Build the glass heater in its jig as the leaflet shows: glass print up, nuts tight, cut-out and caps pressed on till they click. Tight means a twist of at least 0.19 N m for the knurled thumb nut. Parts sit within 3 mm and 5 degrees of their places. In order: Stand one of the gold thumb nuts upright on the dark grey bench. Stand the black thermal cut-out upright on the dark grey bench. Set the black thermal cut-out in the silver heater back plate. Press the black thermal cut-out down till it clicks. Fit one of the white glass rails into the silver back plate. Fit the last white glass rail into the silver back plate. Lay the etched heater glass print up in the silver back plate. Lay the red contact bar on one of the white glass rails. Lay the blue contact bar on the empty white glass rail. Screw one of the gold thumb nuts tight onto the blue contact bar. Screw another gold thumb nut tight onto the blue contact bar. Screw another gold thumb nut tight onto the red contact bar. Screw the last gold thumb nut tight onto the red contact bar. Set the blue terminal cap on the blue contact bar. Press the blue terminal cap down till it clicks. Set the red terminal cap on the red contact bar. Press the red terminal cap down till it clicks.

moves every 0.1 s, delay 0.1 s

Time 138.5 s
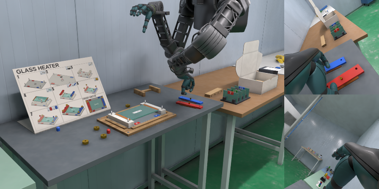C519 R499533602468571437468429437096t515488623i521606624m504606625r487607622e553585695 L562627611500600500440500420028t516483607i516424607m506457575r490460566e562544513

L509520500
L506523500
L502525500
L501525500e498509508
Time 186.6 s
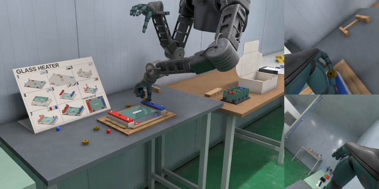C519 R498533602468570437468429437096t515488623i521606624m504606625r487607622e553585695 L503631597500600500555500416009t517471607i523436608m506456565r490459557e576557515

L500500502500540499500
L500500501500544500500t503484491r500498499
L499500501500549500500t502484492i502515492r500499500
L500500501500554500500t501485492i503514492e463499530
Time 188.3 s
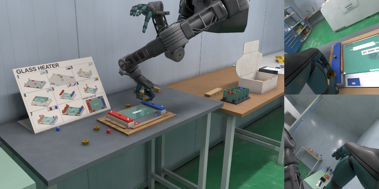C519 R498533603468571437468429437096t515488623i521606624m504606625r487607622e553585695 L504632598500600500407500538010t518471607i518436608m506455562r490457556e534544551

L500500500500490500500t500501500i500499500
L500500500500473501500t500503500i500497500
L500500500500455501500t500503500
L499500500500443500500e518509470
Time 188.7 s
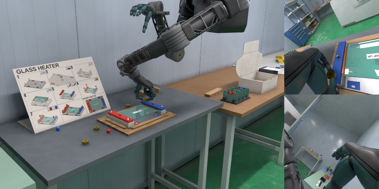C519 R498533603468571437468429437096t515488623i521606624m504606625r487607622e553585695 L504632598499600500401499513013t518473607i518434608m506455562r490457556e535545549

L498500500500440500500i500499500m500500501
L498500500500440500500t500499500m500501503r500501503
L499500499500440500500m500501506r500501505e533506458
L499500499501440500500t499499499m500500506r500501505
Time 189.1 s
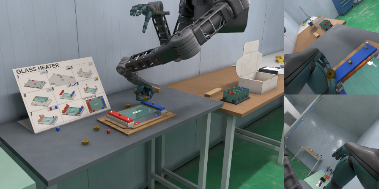C519 R498533602468570437468429437096t515488623i521606624m504606625r487607622e553585695 L503632598500600499423499436014t518474607i518433608m506456564r490457557e544549536

L498500499501440501500i500500499m500500506r500501505
L499500499500444501500m500500506r500501505e537499465
L500500499500449501500r500501504
L499499500501453501500e531502479
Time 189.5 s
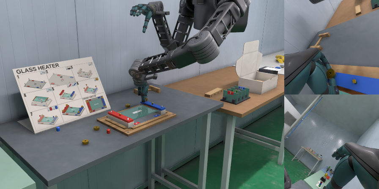C519 R499533602468570437468429437096t515488623i521606624m504606625r487607622e553585695 L503632598501600498494499400013t517473606i518433608m506456572r490459564e558550520

L501500500501456501500m500500501r500501501e537516488
L501500500501458500500e540524496
L501501499500458500500
L500500499500457501500
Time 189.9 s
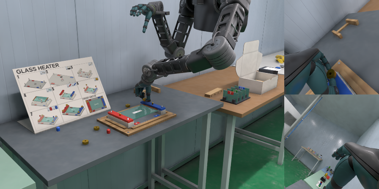C519 R499533602468571437468429437096t515488623i521606624m504606625r487607622e553585695 L503632598501600500553500415014t517473606i518433608m506456574r490460566e572555515

L500500500499456501500
L501501500499453500500
L501501501499447500500
L501500500499442501500
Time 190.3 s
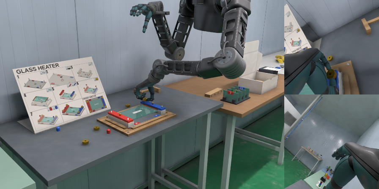C519 R499533602468571437468429437096t515488623i521606624m504606625r487607622e553585695 L503632597501600500596499473014t517473606i518433608m506456574r490460566e588570524

L502500500499439501500
L501500500499439501500
L501500501499439500500e500528568
L501500502499440500500
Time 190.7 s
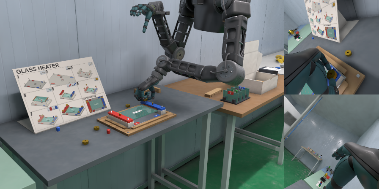C519 R499533602468571437468429437096t515488623i521606624m504606625r487607622e553585695 L504632597500600501589500545014t517473606i518433608m506456574r490460566e594581541

L501500502499440500500t501500500
L501500503499452499500e484506555
L501500502499474499500
hold
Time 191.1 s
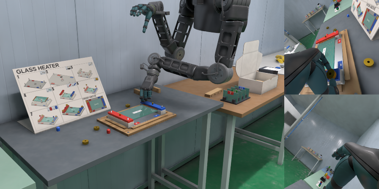C519 R499533603468571437468429437096t515488623i521606624m504606625r487607622e553585695 L504632597499600501536499593014t517474606i518433608m506456574r490460566e591587567

L501500500
Lt499499500
L499500501500504499500t499500500i500505500
L500500500500509499500
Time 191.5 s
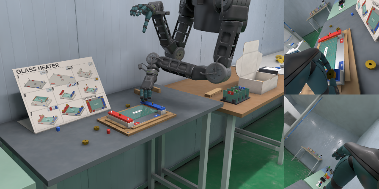C519 R498533602468571437468429437096t515488623i521606624m504606625r487607622e553585695 L504631597500600501534500594014t517473606i518433608m506456574r490460566e589587569

L500500499500523500500i500505500
L499500499500541500500t501494498i501503498
L499501499500554500500t501485494i502512493m500500498r500499498e512488438
L499500499500559500500t502476489i504519488m500500497r500500497
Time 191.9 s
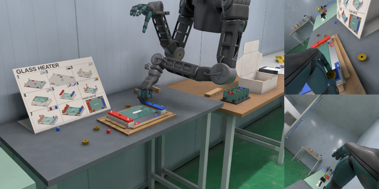C519 R499533602468571437468429437096t515488623i521606624m504606625r487607622e553585695 L504632597500600500569500572011t518472606i518437607m506456574r490460566e592587559

L498500500501560500500t502476488i504521487m500500497r500500497
L498500500501560499500t502475487i505522486m500500497r500500497e493468436
L498500501501560499500t502476488m500500497r500500497
L498500501501558500500t502477488i504522487m500500497r500500497
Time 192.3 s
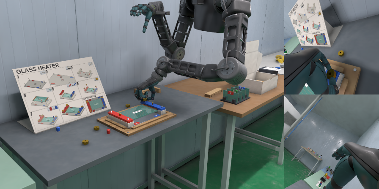C519 R498533602468570437468429437096t515488623i521606624m504606625r487607622e553585695 L503632597501600499599499486009t518471606i518436608m506456569r490460561e590573528

L498500501501555500500t502479489i504520488m500500497r500499497
L499500501501549500500t502480490i504519489m500500497r500499497
L499500501501544499500t502481490i504518489m500500497
L499500501501542499500t501482491i503518490m500500497r500499498
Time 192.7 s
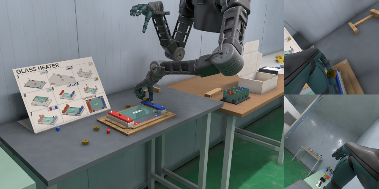C519 R498533602468570437468429437096t515488623i521606624m504606625r487607622e553585695 L503632597500600499571500430009t518470607i518436608m506456566r490459558e582562517

L499500501501542499500i504517490m500499498e463475497
L499500501501542500500t500483492i503517491m500499498r500499499
L501500502500544499500r500499499
L501500502500548500500t502484492
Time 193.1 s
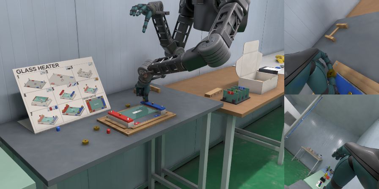C519 R499533602468571437468429437096t515488623i521606624m504606625r487607622e553585695 L503632598500600500512500401010t517470607i517436608m506455563r490457556e565552517

L499500501500553500500
L500500501500557500500t502485492i504516491
L501500501500559500500i503515491e459496539
L502500501500560500500
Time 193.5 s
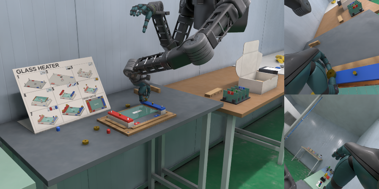C519 R498533603468571437468429437096t515488623i521606624m504606625r487607622e553585695 L503632598500600500447500415010t518470607i521436609m506455563r490457556e555553526

L503500500500560500500t501485493
L502500500500560500500e468488539
L502500500500560500500
L502500499499560500500e477485531
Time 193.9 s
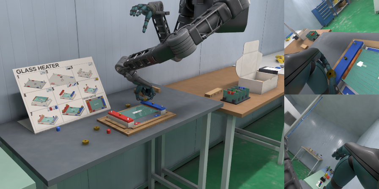C519 R498533602468571437468429437096t515488623i521606624m504606625r487607622e553585695 L504632599500600500400500494010t518471607i518436608m506455563r490457556e538548546

L501499499499549500500
L501499499500527500500
hold
hold
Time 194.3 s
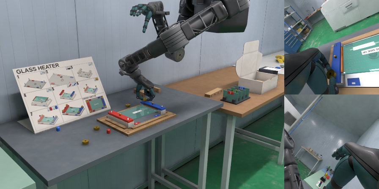C519 R499533603468571437468429437096t515488623i521606624m504606625r487607622e553585695 L504632598500600500408500538010t518471607i518436608m506455563r490457556e534545551

hold
L500499500500494500500t501491496i502509496
L500500500500485500500t500499500i500501500
L500500500500467500500t500502500i500498500
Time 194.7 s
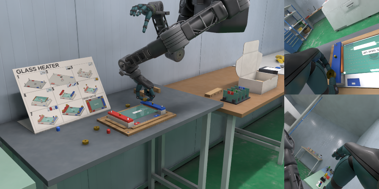C519 R499533602468571437468429437096t515488623i521606624m504606625r487607622e553585695 L504632599500600500406500533010t518471607i518436608m506455563r490457556e534545551

L499500500500451500500t500503501i500497500e514508477
L499500500500442500500t500503500
L498500499500440500500
L499501499500440500500t500500499m500501503r500501503e530508459
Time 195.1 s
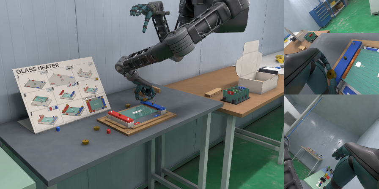C519 R498533602468570437468429437096t515488623i521606624m504606625r487607622e553585695 L504632598500600499410499457015t517474607i518433608m506455563r490457556e542550539

L499500499500440500500m500501506r500501505
L499500499500440501500m500500507r500501505
L499500499500441501500m500500506r500501506e539501461
L499500499501445501500m500500505
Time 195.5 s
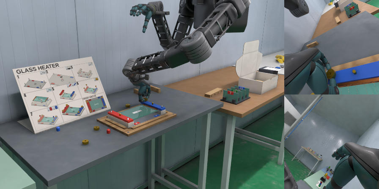C519 R498533602468570437468429437096t515488623i521606624m504606625r487607622e553585695 L503632598500600498462499407014t517474606i518433608m506456569r490458561e553551527

L499499500501449501500r500501503
L500500500501453501500e534507482
L501500500501457501500e535514490
L501500500500459501500m500500501r500500501
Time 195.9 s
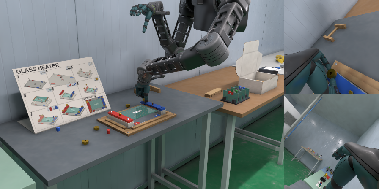C519 R498533602468570437468429437096t515488623i521606624m504606625r487607622e553585695 L503632597501600499531499405014t517474606i518433608m506456573r490459565e566552516

L501500500500459500500
L500500500500458500500
L501501499500457501500
L501500500499453501500
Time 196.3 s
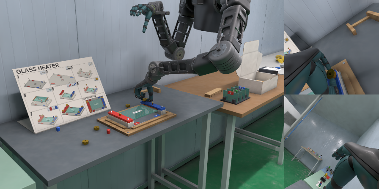C519 R498533602468571437468429437096t515488623i521606624m504606625r487607622e553585695 L503632597501600500578499438014t517474606i518433608m506456574r490459565e579559516

L501500500499446500500
L500500500499441500500
L501501500499440501500
L502501500499440501500
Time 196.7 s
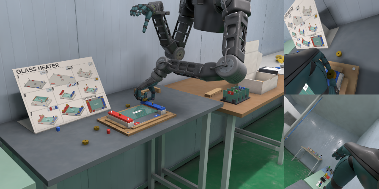C519 R499533602468571437468429437096t515488623i521606624m504606625r487607622e553585695 L503632597501600501600499509014t517474606i518433608m506456574r490459565e590574529

L502500501499439500500e498527567
L501500502499439500500t500499500
L500500502498440500500
L502500502498457499500
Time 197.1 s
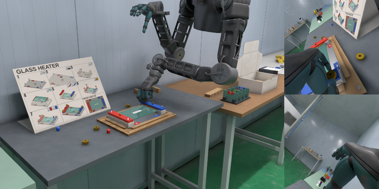C519 R499533602468571437468429437096t515488623i521606624m504606625r487607622e553585695 L504632597499600502559499580014t517474607i518433608m506456574r490459565e592586555

L501499502499480499500
L500500499499495499500
hold
Li500503500r500500501
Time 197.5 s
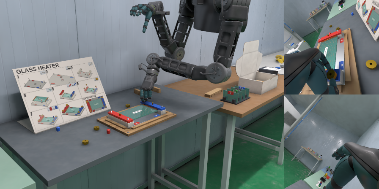C519 R499533602468570437468429437096t515488623i521606624m504606625r487607622e553585695 L504632597500600500534500594014t517474607i518433608m506456574r490459565e589587568

L500500501500505500500t500496499i500505498r500501500
L500500500500511500500t501488495i502512494m500500498r500500498e501499486
L499500499500526500500t502480490i503517489m500500497r500500497
L498500498501544500500t503476488i505521487m500500497r500500497
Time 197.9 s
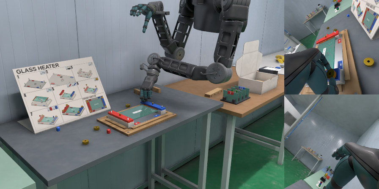C519 R499533603468571437468429437096t515488623i521606624m504606625r487607622e553585695 L504632597500600500550500587010t517471606i518436607m506456572r490460564e590587563

L498500498501556500500m500500497r500500497e510486436
L498500499500560500500t503476487i505522486m500500497r500500497
L497500499500561500500t502477487i505522486m500500497r500500497
L497500500500561500500t502478488i505521487m500500497r500499497e491466439
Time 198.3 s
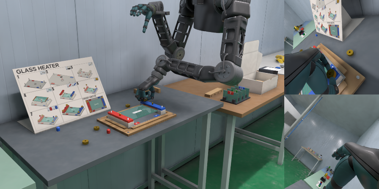C519 R499533602468570437468429437096t515488623i521606624m504606625r487607622e553585695 L504632597500600500594500534009t518470606i518436608m506456569r490460561e592582543

L498500501501560500500m500500497r500499497
L498500501501558499500t502479489i504519489m500500497
L499500501501553499500t502481490m500500497r500499498
L499499501501547500500t501481490i503518490m500499498
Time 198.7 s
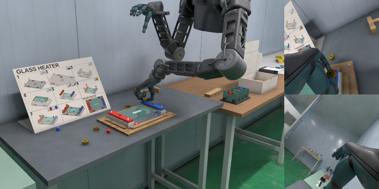C519 R498533602468570437468429437096t515488623i521606624m504606625r487607622e553585695 L503632597500600499589499454009t518470607i518436607m506456565r490459557e587568522

L499499501501543500500t501482491i503517491m500499498r500499499
L500500502501541499500i501517491r500499499
L500499503501540499500e465477499
L501498502500540499500t507485493i493513493
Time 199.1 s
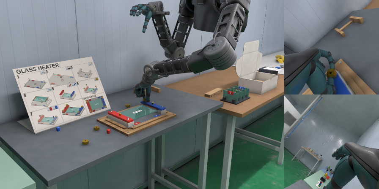C519 R498533602468570437468429437096t515488623i521606624m504606625r487607622e553585695 L503632597500600500547500412006t513468606i527438607m506455563r490457556e573555515

L500499502500543500500t507486493
L501499502501548500500i496513493
L501500502501553499500t504488493i497512494
L501500502500557499500t503490494i499511495
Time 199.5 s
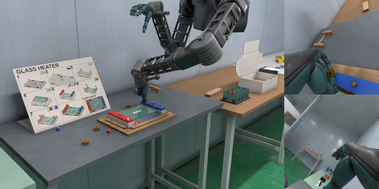C519 R498533602468570437468429437096t515488623i521606624m504606625r487607622e553585695 L503632598500600500485500401008t518469607i519436608m506455562r490457556e561552519

L501499502500559500500t502490495i502510496e460495538
L502499501500560500500
L503499500500560500500t500490495
L503499500500560500500e469489539
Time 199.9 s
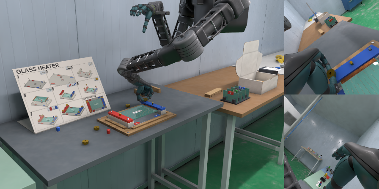C519 R498533603468571437468429437096t515488623i521606624m504606625r487607622e553585695 L503632599500600500412500453009t520470607i518436608m506455562r490457556e543550538

L503500499500560500500e472484536
L502500498499560500500
L502499498499549500500
L501499498499527500500
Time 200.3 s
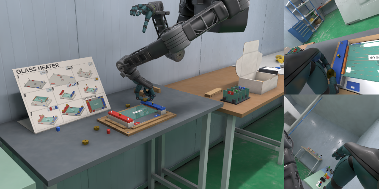C519 R498533603468571437468429437096t515488623i521606624m504606625r487607622e553585695 L504632599500600500403500524009t519470607i518437608m506455562r490457556e535546549

Lt500488495i502511495
hold
hold
L500499499500493500500t501493497i501506497
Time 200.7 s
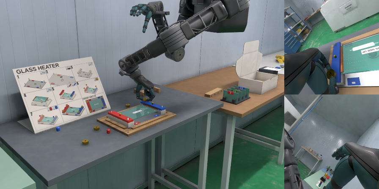C519 R499533603468571437468429437096t515488623i521606624m504606625r487607622e553585695 L504632599500600499408500538009t518470607i518437608m506455562r490457556e534545552

L500499499501485500500t501499500i500501500
L499500499501467501500t501502500i500498500e507504484
L499500499500450501500t500504500i499496500
L499500499500440500500
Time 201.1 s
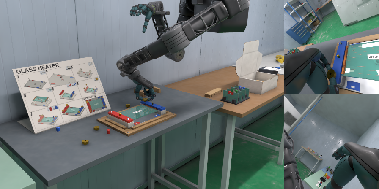C519 R498533603468571437468429437096t515488623i521606624m504606625r487607622e553585695 L504632599499600500400500509012t518472607i518435609m506455562r490457556e535546549

L499500500500439500500e525509462
L498501500500439500500t500499499m500501504r500501503
L498500500500439500500i500500499m500502507r500503506
L499500499501439501500t499499499m500501509r500503507e538504457
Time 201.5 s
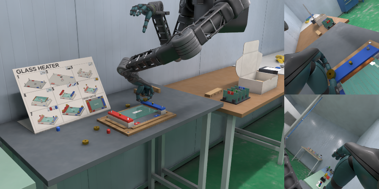C519 R498533602468570437468429437096t515488623i521606624m504606625r487607622e553585695 L503632598500600499427499431015t518474607i517432609m506456565r490458557e544549535

L499500499501440501500r500501506
L498499498501444501500m500500504r500500504
L499499499501449500500m500500502r500500503
L500499500501454501500m500500502e532505481
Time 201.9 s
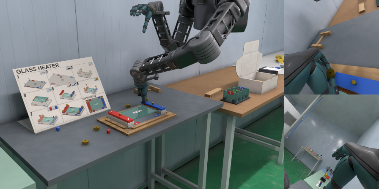C519 R499533602468570437468429437096t515488623i521606624m504606625r487607622e553585695 L503632598500600499499499400014t517473606i517433608m506457573r490460565e559550520

L501500500501457501500e538518491
L501500500500458500500e540525498
L501500499500458500500
L500500499500457501500
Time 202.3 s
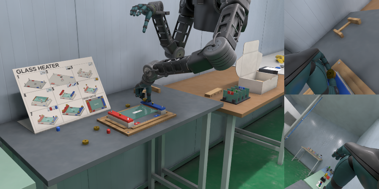C519 R499533602468571437468429437096t515488623i521606624m504606625r487607622e553585695 L503632598501600500556499417014t517473606i517433608m506457574r490460566e573556515

L500500499500455501500
L501501500499450501500
L501501500499445500500
L501500500499441500500
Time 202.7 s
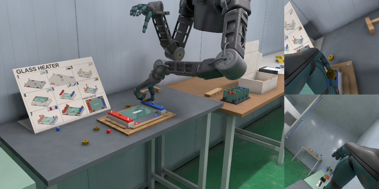C519 R499533602468571437468429437096t515488623i521606624m504606625r487607622e553585695 L503632597501600500595499469014t517474606i517432608m506457574r490460566e586567521

L501500499499439501500
L501500500499439501500e506532565
L502501501499439500500
L501500501499440500500
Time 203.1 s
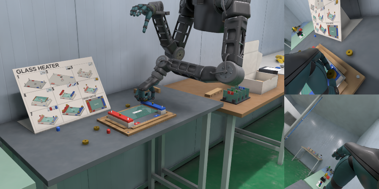C519 R499533602468571437468429437096t515488623i521606624m504606625r487607622e553585695 L504632597500600502580499560014t517474606i517432608m506457574r490460566e594585550

L501500502499441499500e484510568
L501500502498459499500t501499500
L500499502498481499500
hold
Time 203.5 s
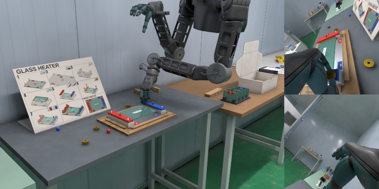C519 R498533603468571437468429437096t515488623i521606624m504606625r487607622e553585695 L504632597499600500536500593014t517474606i517432608m506457574r490460566e590587568

hold
L500501500500506500500i501504500
L500501499500515500500t499500500i501505500
L500501498500533499500i500505500
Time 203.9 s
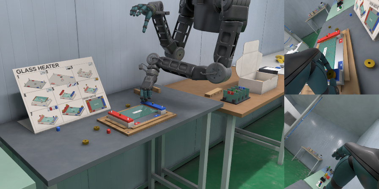C519 R498533603468571437468429437096t515488623i521606624m504606625r487607622e553585695 L504632597499600500539500592013t518473606i518434608m506457574r490460566e590587569

L499500499501549499500t500495498i500503498e511492444
L498500499501558500500t501485494i502511493m500500497r500499498
L498500500501560500500t502477489i504519488r500500497
L498499500501560500500t502477489i504520488m500500497r500500497e497471435
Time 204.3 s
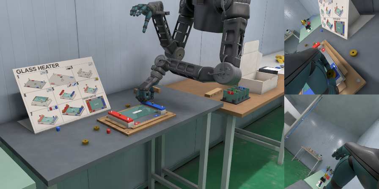C519 R499533602468570437468429437096t515488623i521606624m504606625r487607622e553585695 L504632597500600500588500547009t518471605i518437606m507457573r490459565e593584549

L498498500501559500500t503477489i505521488m500500497r500500497
L498498500501559500500i504520488m500500497r500500497
L498499501501557499500t503479490i504519490m500500497r500500497
L498499501502552499500t502481490i504518490m500500497r500500497e465460465
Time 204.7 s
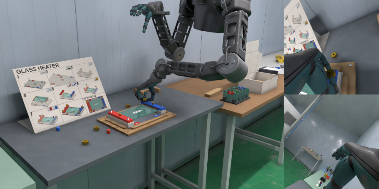C519 R499533602468570437468429437096t515488623i521606624m504606625r487607622e553585695 L503632597500600499590499457007t518469606i518437607m507457568r490460560e587568522

L498499501502546499500t501482491i503517491m500500497r500499497
L498499501502543500500t501484492i503516492m500500497
L499499502501542500500i501515492m500500497r500499498
L499499502501542500500t504486493m500499498r500499498
